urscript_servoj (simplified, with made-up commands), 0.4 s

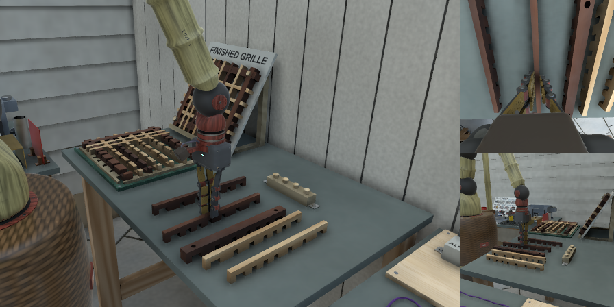R joints -13 13 39 103 -1 25 -10, 486 101 891, 0 -1 -100, 40 -92 1, 11. Torso joints 274. Base. Camera 277 -703 1386, 28 88 -39, 96 -29 2
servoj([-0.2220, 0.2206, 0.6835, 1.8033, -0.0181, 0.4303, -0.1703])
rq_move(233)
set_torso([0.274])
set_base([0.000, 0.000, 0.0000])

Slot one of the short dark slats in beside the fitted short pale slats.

servoj([-0.2479, 0.1624, 0.6542, 1.8313, -0.0169, 0.4894, -0.1461])
rq_move(255)
set_base([0.000, 0.000, -0.0001])
